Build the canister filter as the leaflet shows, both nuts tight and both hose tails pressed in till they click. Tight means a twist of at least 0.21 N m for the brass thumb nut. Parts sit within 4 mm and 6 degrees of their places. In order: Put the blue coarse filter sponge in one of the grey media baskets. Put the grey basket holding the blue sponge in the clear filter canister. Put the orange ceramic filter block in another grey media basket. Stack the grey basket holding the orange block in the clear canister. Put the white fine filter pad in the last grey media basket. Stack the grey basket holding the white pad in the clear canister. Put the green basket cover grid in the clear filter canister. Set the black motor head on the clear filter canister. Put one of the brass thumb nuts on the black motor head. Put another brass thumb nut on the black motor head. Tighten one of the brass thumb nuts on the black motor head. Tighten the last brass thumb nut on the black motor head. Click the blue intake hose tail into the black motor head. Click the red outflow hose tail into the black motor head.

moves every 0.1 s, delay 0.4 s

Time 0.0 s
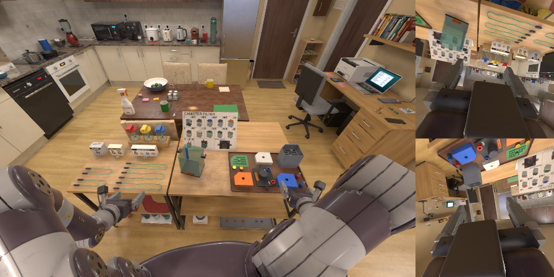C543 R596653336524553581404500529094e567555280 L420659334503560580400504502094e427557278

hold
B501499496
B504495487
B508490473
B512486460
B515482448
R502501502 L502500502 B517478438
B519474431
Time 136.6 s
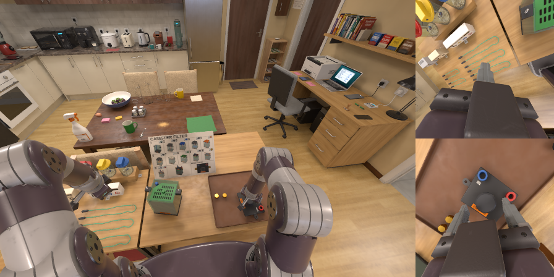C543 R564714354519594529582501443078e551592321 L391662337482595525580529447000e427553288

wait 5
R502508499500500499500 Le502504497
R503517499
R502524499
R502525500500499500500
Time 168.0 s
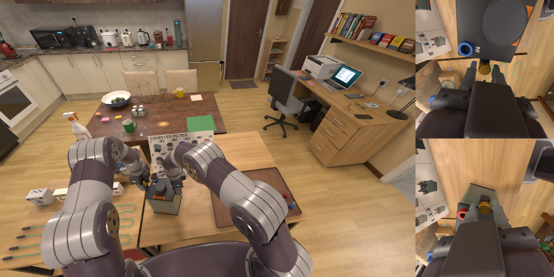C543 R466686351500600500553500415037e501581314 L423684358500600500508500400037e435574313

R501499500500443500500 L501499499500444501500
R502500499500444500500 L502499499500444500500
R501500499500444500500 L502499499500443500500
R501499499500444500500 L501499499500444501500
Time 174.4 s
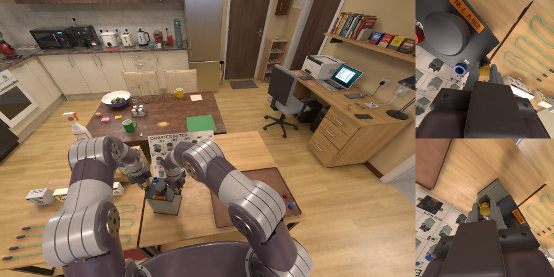C543 R466686351500600500444500417028e500580314 L423684358500600500412501452037e435574314

R502499499500477500500 L501498499500477501500
R501499499500456500500 L501498499500456501500
R501499499500446500500 L502499499500446501500
R501499499500444500500 L501499499500444501500
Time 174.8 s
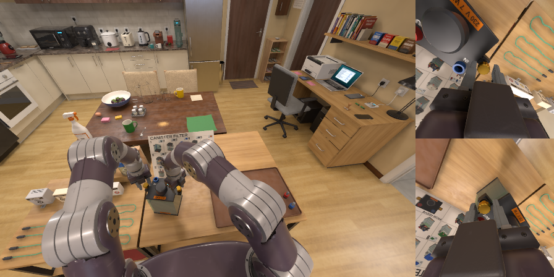C543 R466686352500600500444500417037e500580314 L423684357501600500413501451037e435574313

R501499499500443500500 L501499499500443501500
R501499499500443500500 L501499499500443501500
R501499499500443500500 L501499499500444500500
R501499499500444501500 L501499499500444500500
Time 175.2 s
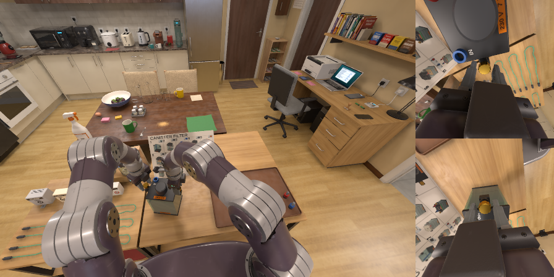C543 R466686352500600500514500401037e500580314 L423684358500600500467500406037e435574313

R501499499500444501500 L501499499500443501500
R502499499500444500500 L501499499499443501500
R502499499500444500500 L501499499500444501500
R501499499500443500500 L501499499500444501500
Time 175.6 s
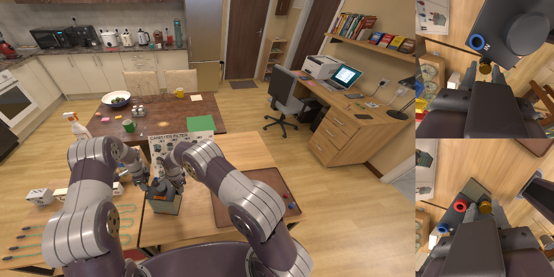C543 R466686351500600500583500444037e500580314 L423684357500600500548500412037e435574313

R501499499501443500500 L502498499500444501500
R501499499501444500500 L501498499500444501500
R501499499500444500500 L501499499500444501500
R501499499500444500500 L501499499500443500500
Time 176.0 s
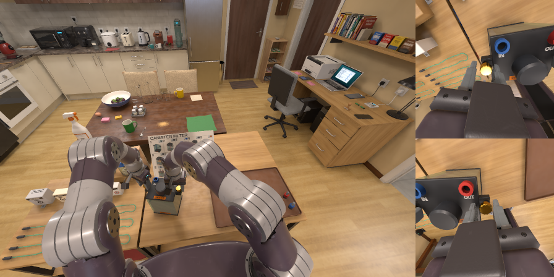C543 R466686351500600500597500523037e500580314 L423684357500600500597500476037e435574313

R501499500500444500500 L501499500500443500500
R501499499500444500500 L501499500500444501500
R501499499500443500500 L501499499500444501500
R501499499500443500500 L501499499500444501500
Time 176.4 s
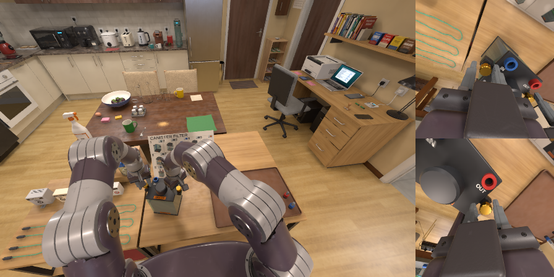C543 R466686351500600500557500582037e500580314 L423684357500600500589501546037e435574314

R501499499501443500500 L501499499500443501500
R501499499501444500500 L501499499500443501500
R501499499500444500500 L501498499501444501500
R501499499500444500500 L501498499500444501500
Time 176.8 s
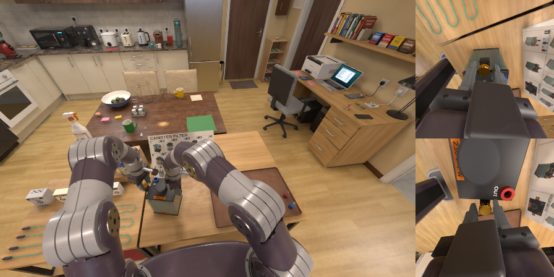C543 R466686351500600499468501595037e500580314 L423684357500600499515501599037e435574314

R502499500500444500500 L502499499500444501500
R502499499500443500500 L502499499500443501500
R501499499500443500500 L501499499500444501500
R501499499500447501500 L501499499500447501500
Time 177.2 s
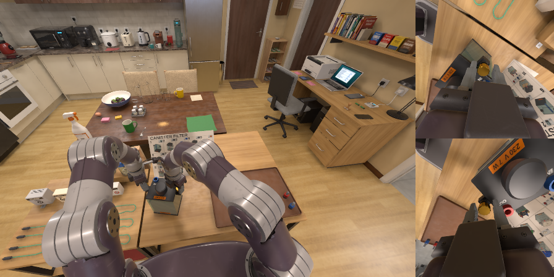C543 R466686351500600500409500541037e500580314 L423684357500600500437500578037e435574314

R501499499500467501500 L501499499500466501500
R501499499500488500500
hold
R501499499500500500463 L501499499500500500463
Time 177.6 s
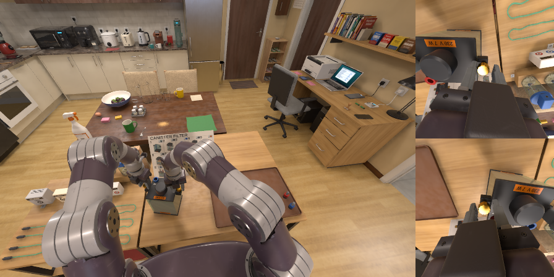C543 R466686351501600500405501470037e500580314 L423684357500600500402500517037e435574313

hold
hold
hold
R500499499500504500500 L500499499500504500500
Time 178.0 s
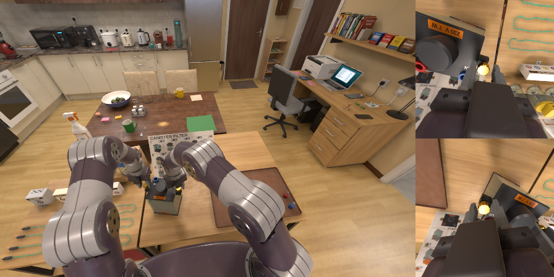C543 R466686351500600500413500451037e500580314 L423684357500600500400500497034e435574314

R500499499500523500500 L500499499500523500500
R500499499500544500500 L500499499500544499500
R500499499500555500500 L500499499500555499500
R501499499500556500500 L500499499500557499500
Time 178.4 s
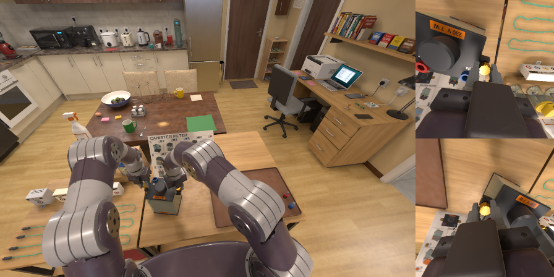C543 R466686351500600500412500452026e500580314 L423684357500600500400500497026e435574313

R501499499500556500500 L500499499500558499500
R501499499500556500500 L500499499500557499500
R501499499500557500500 L499499499500557499500
R502499499500557500500 L499499500499557499500
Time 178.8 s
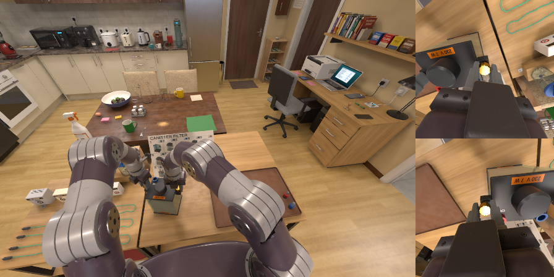C543 R466686351500600500401500513026e500580314 L423684357500600500417500556026e435574314

R502499499500557500500 L499499500499558499500
R502499499500556500500 L499499500500557500500
R502498499500557500500 L499499499500557500500
R502498499499557500500 L499499500500557500500
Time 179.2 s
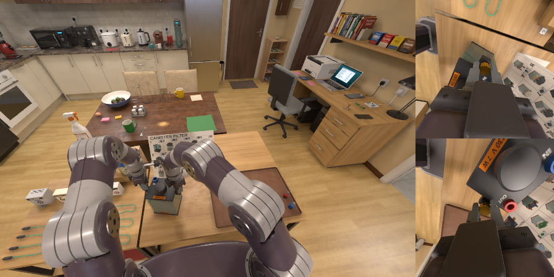C543 R466686352500600500452500587026e500580314 L423684357500600500496500600026e435574313

R502498499499556500500 L499499500500557500500
R502498499500556500500 L499499500500557500500
R502498499500556500500 L500499500500557500500
R502498499499557500500 L500499500500558499500
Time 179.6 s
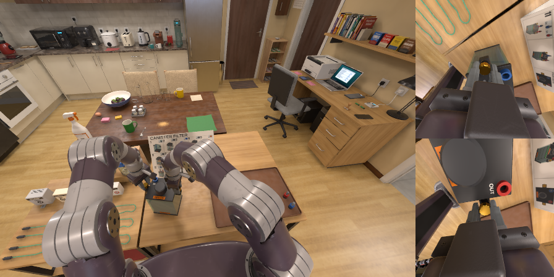C543 R466686352500600500522500598026e500580314 L423684357500600500564500577026e435574314

R502498499499557500500 L500499500500558499500
R502498499500557500500 L500499500500557499500
R502498499500556501500 L500498500501557499500
R501498499500556501500 L500498500501557499500
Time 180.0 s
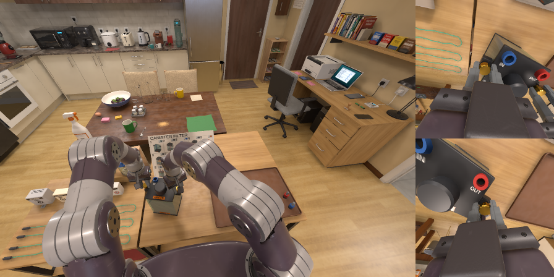C543 R466686352500600500591500541026e500580314 L423684357500600500600500495026e435574314

R501498499500556500500 L500498500500557499500
R501498500500557500500 L500498500500557499500
R501498500500557500500 L501498499500557499500
R501498500500556500500 L501498499500556499500
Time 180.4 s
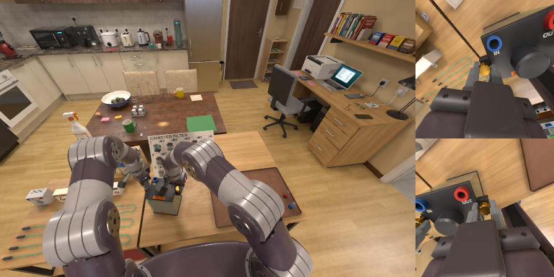C543 R466686351500600500595500470026e500580314 L423684357500600500571500430026e435574314

R500498499500556500500 L501498499500557499500
R500498499500557500500 L501498499500557499500
R500498499500557500500 L501498499500556499500
R500498500500553501500 L501498499500552499500
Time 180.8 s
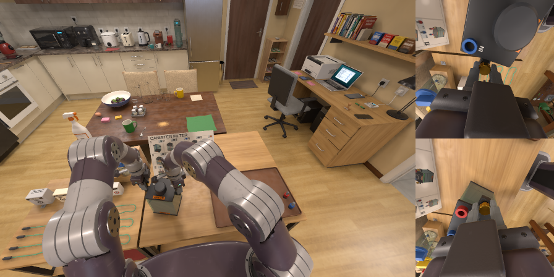C543 R466686351500600500542500409026e500580315 L423684357500600500495500400026e435574314

R500498500500533501500 L501498499500534500500
R500498500500512500500
R500498499 L500498499500502500500
hold
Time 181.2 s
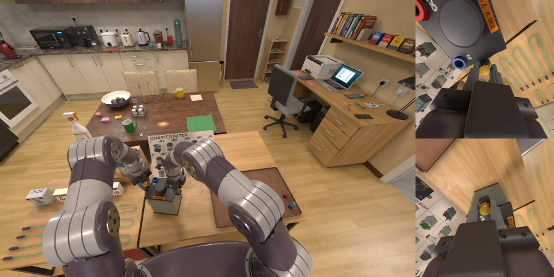C543 R466686351500600500453500412026e500579314 L423684357500600500418500443026e435574314

hold
R500498499500500501511 L501498499500500500511
hold
hold
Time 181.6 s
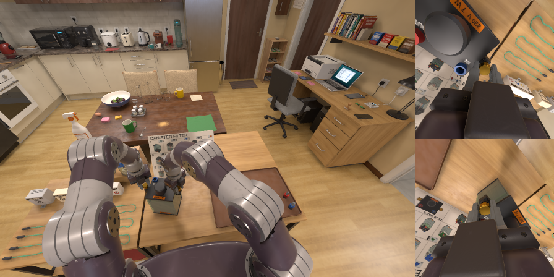C543 R466686351501600500444500417026e500580314 L423684357500600500412500452026e435574313

L501499499
R502500499500496500500 L501499499499496500500
R502500499500477500500 L501499499499477501500
R501499499500456500500 L501499499500456501500
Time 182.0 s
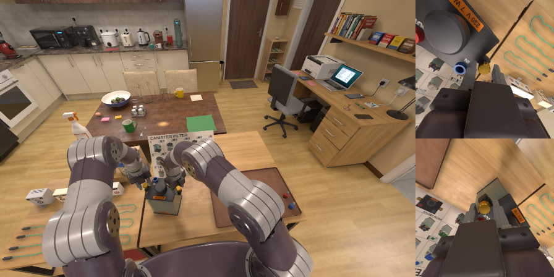C543 R466686352500600500444500417037e500579314 L423684357500600500412501452037e435574314

R501499499500445500500 L501499499500445501500
R501499499500443500500 L501499499500443501500
R501499499500443500500 L501499499500443501500
R501499499500444501500 L502499499500444501500
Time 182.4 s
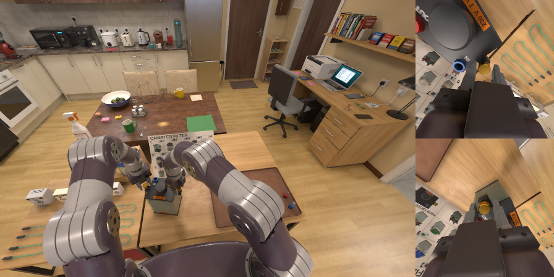C543 R466686351500600500464500407037e500579314 L423684357500600500425500434037e435574314

R501499499500444501500 L501499499500444501500
R502499499500443500500 L501498499500444501500
R501499499500444500500 L501498499500444501500
R501499499500444500500 L501499499500443501500
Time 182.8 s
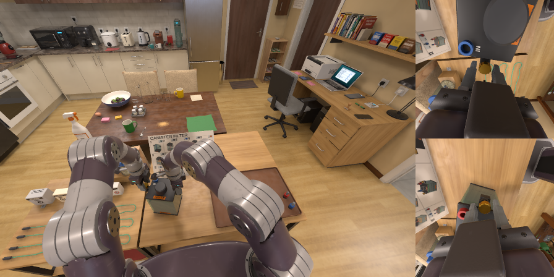C543 R466686351500600500553500415037e500579314 L423684357500600500508500400037e435574314

R501499500500443500500 L501499499500443501500
R501499500500443500500 L501499499500444501500
R501499499500444500500 L501499499500444501500
R501499499500444500500 L501499499500444500500
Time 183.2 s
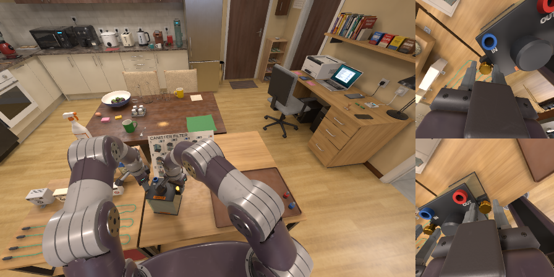C543 R466686351500600500598500482037e500579315 L423684357500600500579500439037e435574314

R501499499500444501500 L501499499500443500500
R501499499500444501500 L501499499500443501500
R502499499501443500500 L502499500500444501500
R502499499501443500500 L502498499500444501500
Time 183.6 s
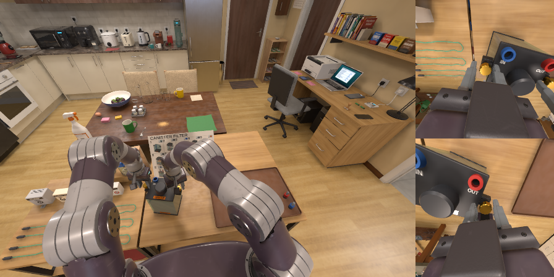C543 R466686351500600500585500552037e500579315 L423684357500600500600500507037e435574314

R501499499500444500500 L501498499500444501500
R501499499500444500500 L501499499500444501500
R501499499500444500500 L501499499500444501500
R501499499500444500500 L501499499500443501500
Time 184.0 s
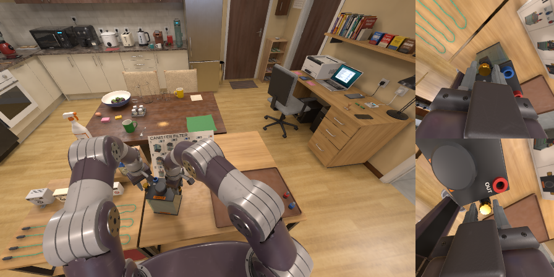C543 R466686351500600500509500600037e500579314 L423684357500600500554500584037e435574314

R501499499501444500500 L501499499500443501500
R501499499501443500500 L501499499500444501500
R501499499500443500500 L501499500501444501500
R501499499500444500500 L501499500501443501500
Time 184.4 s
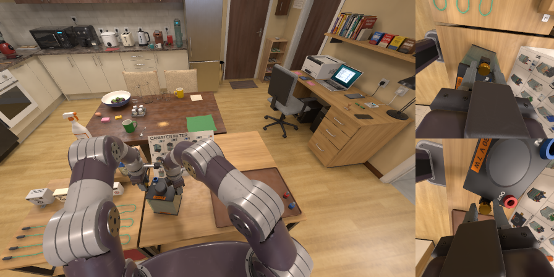C543 R466686351500600499441501581037e500579315 L423684357500600499484501599037e435574314

R501499500500444500500 L501499499500444501500
R501499499500447500500 L501498499500448501500
R501499499500466501500 L501499499500466501500
hold
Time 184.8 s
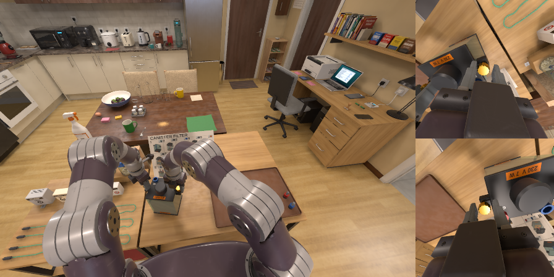C543 R466686351501600500401501510037e500579314 L423684358500600500416500555037e435574314

L502499499
R502499499500500500463 L501498499500501500463
hold
R501500499 L501499499500500500500
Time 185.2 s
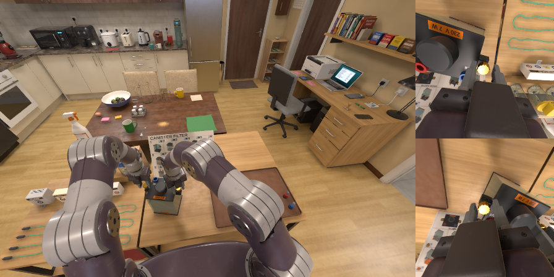C543 R466686351500600500413500451037e500579314 L423684357500600500400500497037e435574314

L500499499
R500499499500504500500 L500499499500504500500
R500499499500524499500 L500499499500523499500
R500499499500544500500 L500499499500544499500
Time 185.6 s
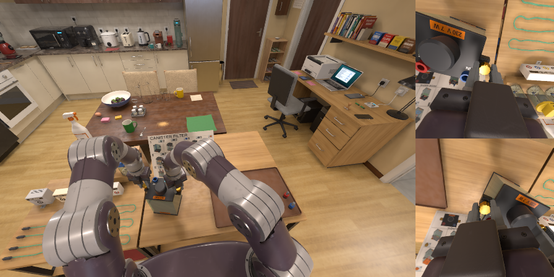C543 R466686351500600500413500451026e500579314 L423684357500600500400500497026e435574314

R501499499500554500500 L500499499500554499500
R501499499500556500500 L500499499500557499500
R501499499500557500500 L499499499500557499500
R501499499500557500500 L499499499500557499500
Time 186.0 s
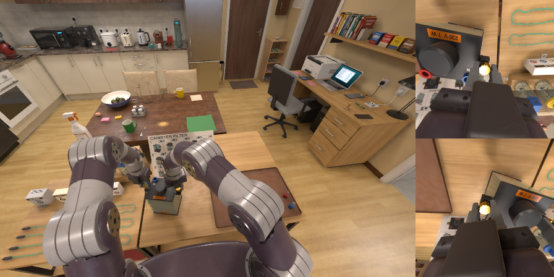C543 R466686352500600500402500482026e500579315 L423684357500600500404500529026e435574314

R501499499500557500500 L499499499500557499500
R501499499500556500500 L499499499500557499500
R501499499499556500500 L499499500499557499500
R501499499499556500500 L499499500499557500500
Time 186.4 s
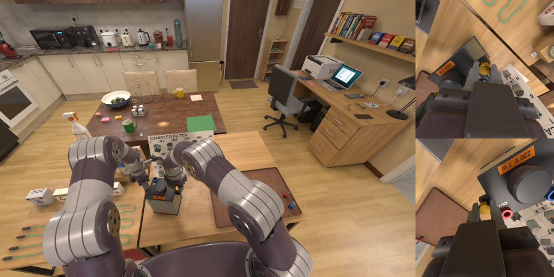C543 R466686352500600500420500561026e500579315 L423684357500600500456500590026e435574314

R501499499500557500500 L499499500500557500500
R501499499500557500500 L499499499500557499500
R501499499500556500500 L499499500500556499500
R501499499499556500500 L499499500500556500500
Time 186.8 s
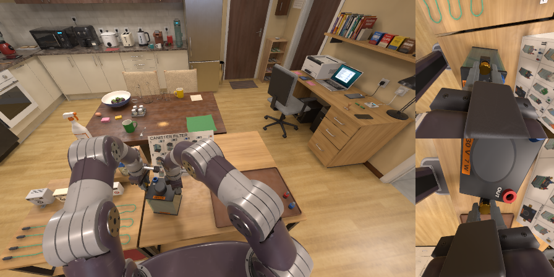C543 R466686352500600500480500598026e500579315 L423684358500600500527500596026e435574314

R501499499499557500500 L499498500501557500500
R501499499500557501500 L500498500501558500500
R501499499500556501500 L500498500500557499500
R501498499500557500500 L500498500500557499500
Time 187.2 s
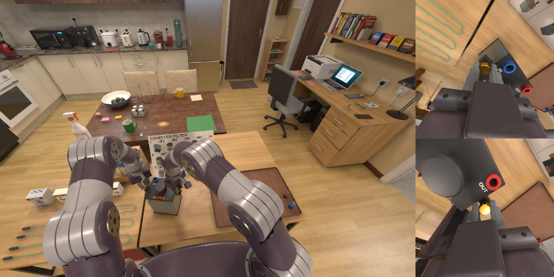C543 R466686352500600500567500574026e500579315 L423684357500600500593500536026e435574314

R501498499500557500500 L500498500501557499500
R501498499500556501500 L500498500501557499500
R501499499500556501500 L500498500500556499500
R501498499500557501500 L500498500500556499500
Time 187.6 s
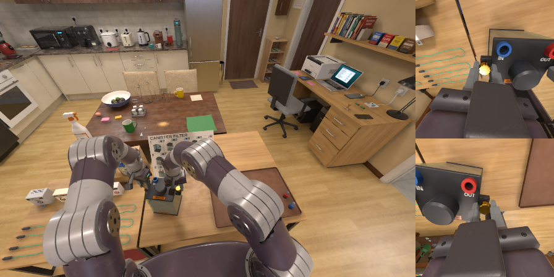C543 R466686351500600500600500500026e500579315 L423684357500600499589500454026e435574314

R501498500500557500500 L500498500500556499500
R501498500500556500500 L500498500500557499500
R501498499500556500500 L500498500500556499500
R501498499500556500500 L501498499500556499500
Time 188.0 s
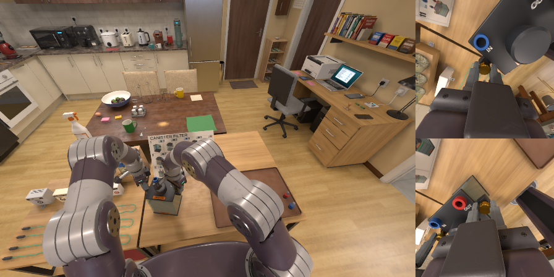C543 R466686351500600500575500434026e500579315 L423684357500600500536500407026e435574314

R501498499500556500500 L500498499500556499500
R501498499500553500500 L500498499500553500500
R501498499500534500500 L500498499500534500500
hold
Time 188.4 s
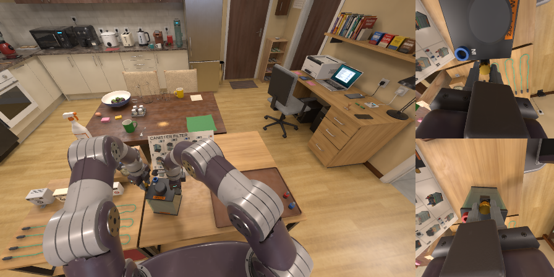C543 R466686351500600500491500400026e500579315 L423684357500600500447500415026e435574314

R501498499500502500500 L500498499500502500500
hold
hold
hold
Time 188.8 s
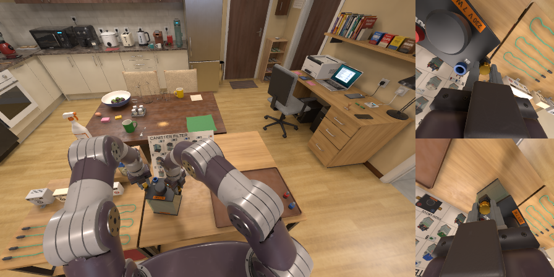C543 R466686351500600500444500417026e500579314 L423684357500600500412500452026e435574314

hold
hold
R501497499
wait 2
R501497499500500501511 L501498499500499500511
hold
R501498499500500500500
hold
R501500499500488500500 L501499499500488500500
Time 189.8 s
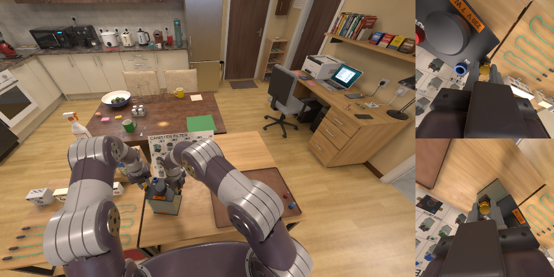C543 R466686351500600500444500417026e500579314 L423684357500600500412500453026e435574314

R501499499500467500500 L501499499500467501500
R501499499500452500500 L501499499500452501500
R501499499500447500500 L501499499500447501500
R501499499500446500500 L501499499500446501500
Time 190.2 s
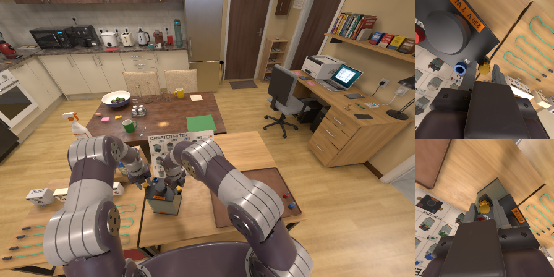C543 R466685352500600500444500417037e500579315 L423684358500600500412500452037e435574314

R501499499500445501500 L501499500500445501500
R501499499500446501500 L501499500500446501500
R502499499500446500500 L501498499500446501500
R502499499500446500500 L501498499500446501500
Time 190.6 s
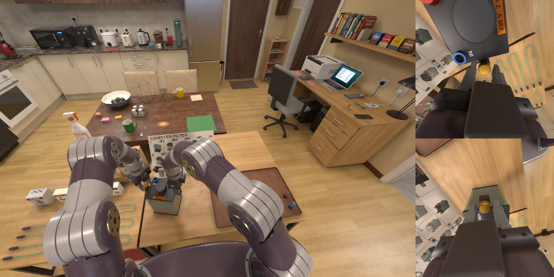C543 R466685352500600500501500400037e500579315 L423684357500600500455500411037e435574314

R501499499500446500500 L501499499500446501500
R501499499500446500500 L501499499500446501500
R501499499500446500500 L501499499500446501500
R501499499500446500500 L501499499500446501500
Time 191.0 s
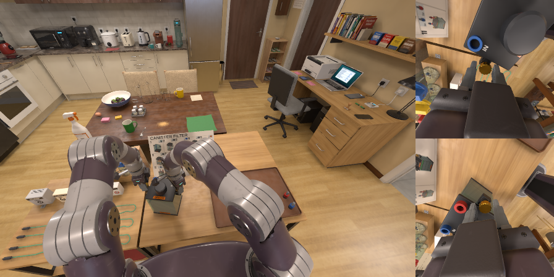C543 R466685351500600500579500438037e500579315 L423684357500600500542500409037e435574314

R501499499500446500500 L501499499500446500500
R501499499500446500500 L501499499500446500500
R501499499500446500500 L501499499500447501500
R501499499500458500500 L501499499500458501500
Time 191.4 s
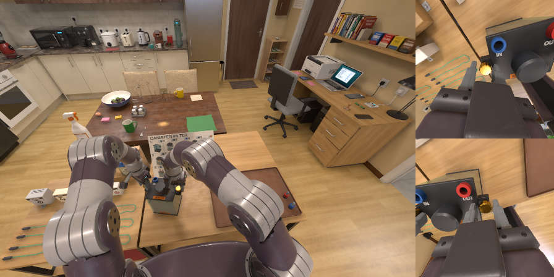C543 R466685351500600500599500513037e500579315 L423684358500600500594500466037e435574314

R501499500500479500500 L502498499500479500500
hold
hold
R501499499501501501463 L501499499500500500463
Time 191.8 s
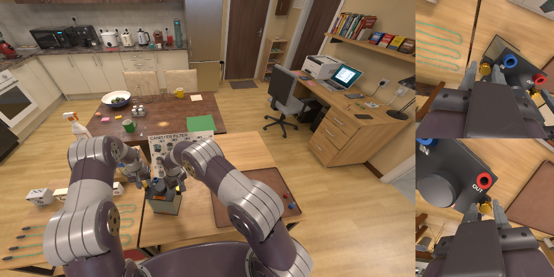C543 R466685351500600500561500579037e500579315 L423684357500600500591500541037e435574314

hold
R502499499500500500500
R501499498
R501499498500512500500 L500499499500512500500
